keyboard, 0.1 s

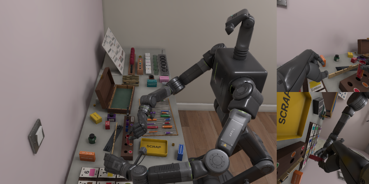R -32 852 868, -79 42 -44, 48 -1 -88, 2, tips 15 35 124, 17 59 125, 7 45 63, -10 43 56, -22 42 51. L -109 888 764, -20 64 74, 92 38 -9, 11, tips 15 -29 124, 15 -66 125, 7 -43 74, -10 -40 66, -21 -39 59. Base. Camera 980, 1 56 83, 100 -2 0

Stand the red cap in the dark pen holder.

R> a3 f7 s3 j1 x2
